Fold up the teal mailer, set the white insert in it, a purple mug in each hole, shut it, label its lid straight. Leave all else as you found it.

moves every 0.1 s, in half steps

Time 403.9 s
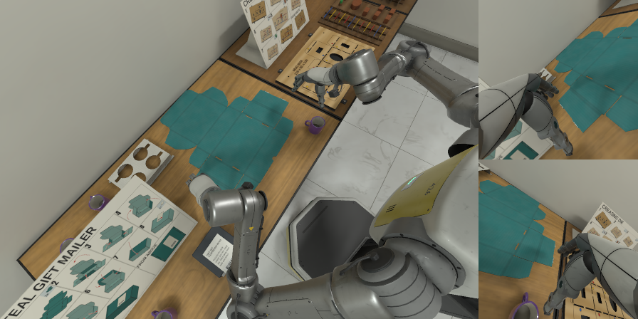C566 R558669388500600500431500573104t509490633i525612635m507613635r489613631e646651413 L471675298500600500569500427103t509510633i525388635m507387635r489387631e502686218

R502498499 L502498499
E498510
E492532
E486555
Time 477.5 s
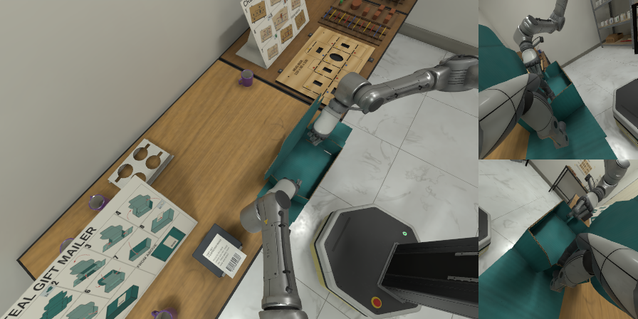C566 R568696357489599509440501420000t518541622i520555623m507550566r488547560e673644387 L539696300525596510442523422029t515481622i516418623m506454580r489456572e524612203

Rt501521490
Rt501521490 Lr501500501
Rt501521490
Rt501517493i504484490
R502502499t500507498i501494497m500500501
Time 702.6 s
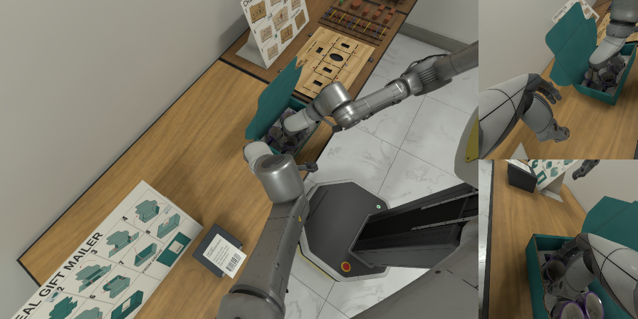C566 R543691353503600500402503481047t513519634i526583635m507582635r489547560e649645386 L511655313500600500538500407060t512488634i525411635m507411635r489457571e500562215

Rt503530493
Rt502523495i498488498m500489497
Rt501508499i499496499m500496499
Rt500499500i500501500m500501500
hold
Ri500501500m500501500
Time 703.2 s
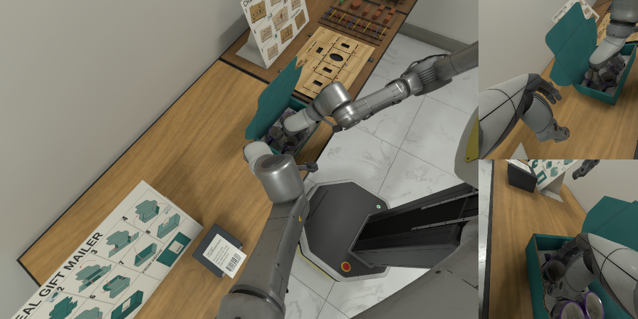C566 R543691353503600500402503481051t513516634i526584635m507583635r489547560e649645386 L511655313500600500538500407060t512488634i525411635m507411635r489457571e500562215

Rt500500499i500501500
Rt500498500i500503500m500503500
Rt499494500i500506500m500507500r500499503
Rt499495500i500505500m500505500r500497507
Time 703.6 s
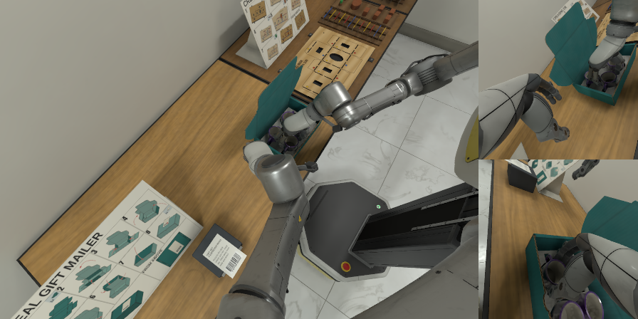C566 R543690353503600500402503481058t513514634i526588635m507587635r489547561e649645386 L511655313500600500538500407060t512488634i525411635m507411635r489457571e500562215

Rt500498500i500501500r500497507
Rt500501500r500498506
Rr500500504
Rr500500503
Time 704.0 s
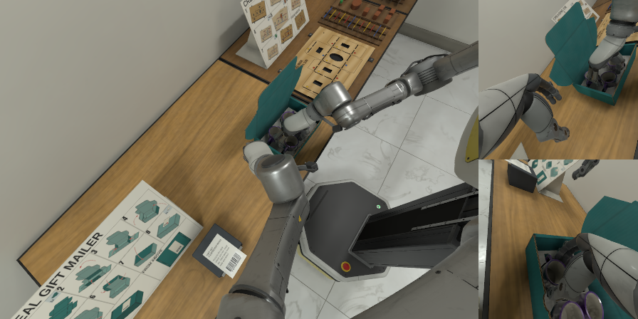C566 R543690353503600500402503481061t512512634i526589635m507589635r489543569e649645386 L511655313500600500538500407060t512488634i525411635m507411635r489457571e500562215

hold
R503496500
R503478500
R503454500500502500500
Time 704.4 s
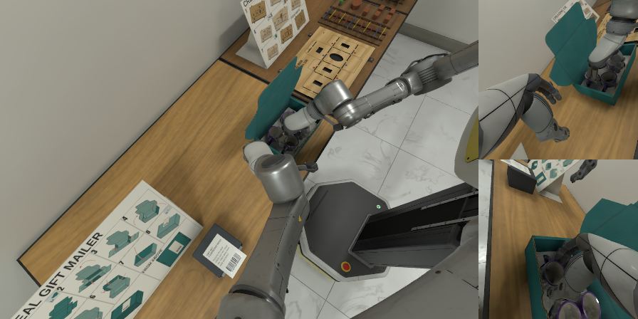C566 R543687353503600500402503481061t512512634i526589635m507589635r489544571e649644386 L511655313500600500538500407060t512488634i525411635m507411635r489457571e500562215

R503432500
R505418507500502500500 L503498500
R512412521501508502500
R520410535501516502500
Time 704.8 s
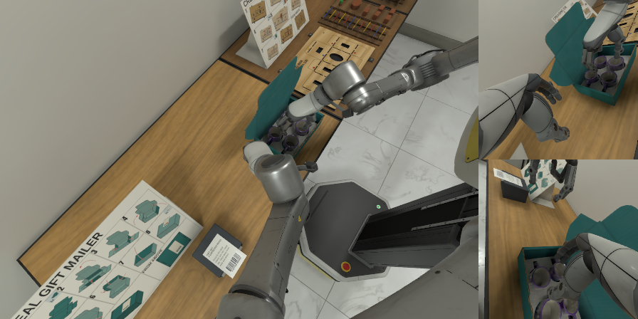C566 R545670356502600500401502486061t512512634i526589635m507589635r489544571e647643389 L510655313500600500538500407060t512488634i525411635m507411635r489457571e500562215

R526412547501522502500
R531416554501526502500
R532416558501528502500
R533416560501528502500
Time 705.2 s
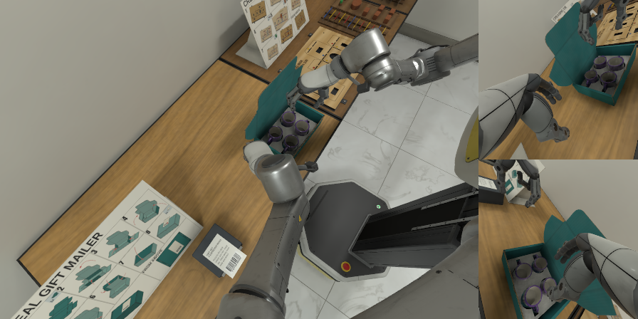C566 R550651368499600500400499506061t512512634i526589635m507589635r489544571e649642393 L511655313500600500538500407060t512488634i525411635m507411635r489457571e500562215

R533416560501528502500
R530416560501528502500
R521416557501530502500
R507418551501534502500
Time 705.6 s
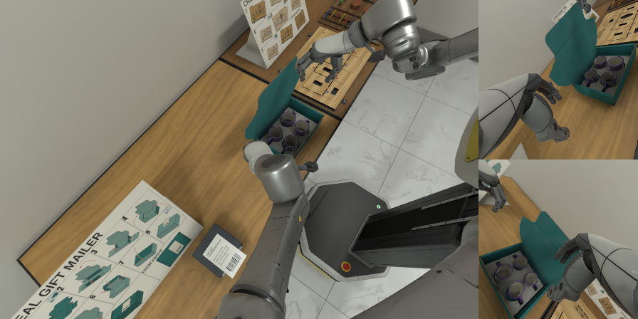C566 R555633380497600500404497528061t512512634i526589635m507589635r489544571e646639396 L511655313500600500538500407060t512488634i525411635m507411635r489457571e500562215

R481428538502536503500
R453442524502536503500e411474502
R426462506504534502500
R409482493504530502500
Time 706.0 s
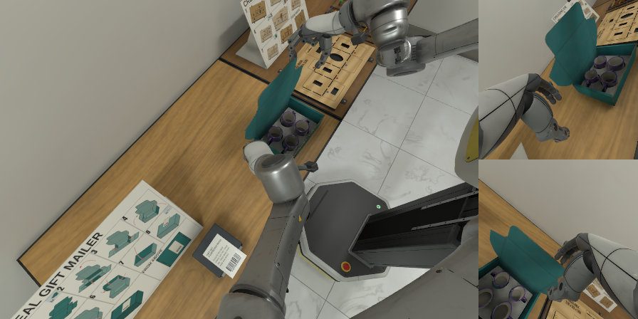C566 R543623384495600503415495552061t512512634i526589635m507589635r489544571e628634396 L511655313500600500538500407060t512488634i525411635m507411635r489457571e500562215

R416506489504524502500e430468498
R431526490502518503500e460474509
R462540498502512503500e491494501
R488544501e512510496
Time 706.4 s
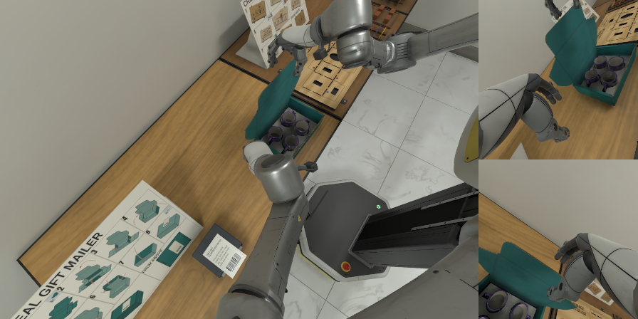C566 R530629383496600505422494562061t512512634i526589635m507589635r489544571e618630395 L510655313500600500538500407060t512488634i525411635m507411635r489457571e500562215

R501530502
hold
hold
R500500500
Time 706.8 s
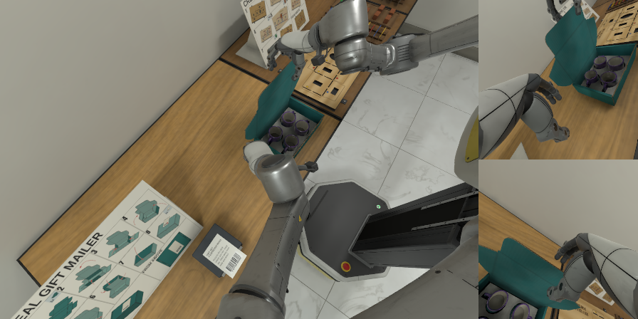C566 R530632383495600505421493561061t512512634i526589635m507589635r489544571e620631394 L511655313500600500538500407060t512488634i525411635m507411635r489457571e500562215

Rt500502500i500498500m500498500
Rt501505500i500495500m500495500
Ri500495500m500495500
Rt501504500i500495500m500495500
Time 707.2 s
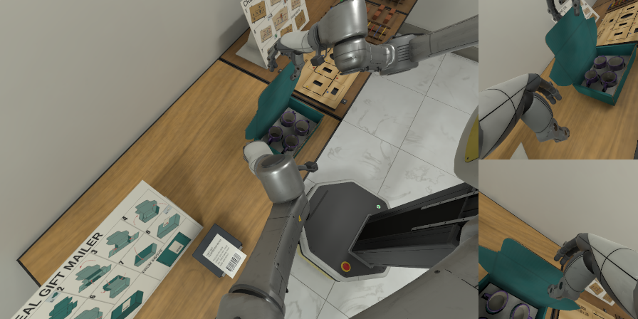C566 R530632383495600505421493561051t513517634i526584635m507585635r489544571e620631394 L511655313500600500538500407060t512488634i525411635m507411635r489457571e500562215

Rt501504500i500495500m500495500
Ri500495500m500495500
Rt501503500i500495500m500495500
Rt501504500i500495500m500495500
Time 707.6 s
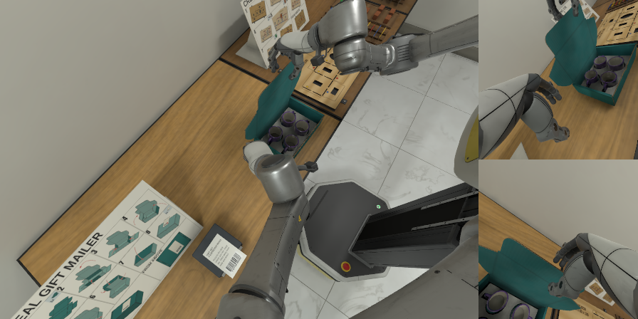C566 R530632383495600505421493561041t514521634i526578635m507578635r489544571e620631394 L511655313500600500538500407060t512488634i525411635m507411635r489457571e500562215

Ri500495500m500495500
Rt501504500i500495500m500495500
Rt501503500i500495500m500495500
Rt501504500i500495500m500495500
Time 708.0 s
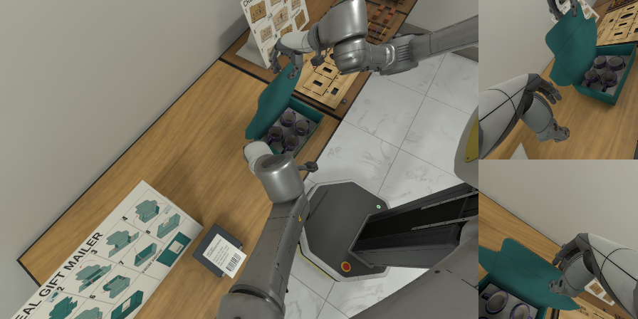C566 R530632383495600505421493561030t514525634i526571635m507572635r489544571e620631394 L511655313500600500538500407060t512488634i525411635m507411635r489457571e500562215

Ri500495500m500495500
Rt501504500i500495500m500495500
Rt501504500i500495500m500495500
Ri500495500m500495500
